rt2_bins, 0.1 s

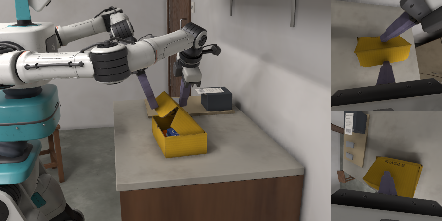R 557 -69 989, -4 46 -89, 8 -89 -46, 0. L 460 -69 985, 34 -21 -92, 5 -97 24, 0. Base. Camera 342 -1226 1337, 13 94 -31, 99 -14 -2

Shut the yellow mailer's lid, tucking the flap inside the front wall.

0 128 128 127 128 128 128 255 132 128 123 128 128 128 255 128 128 128
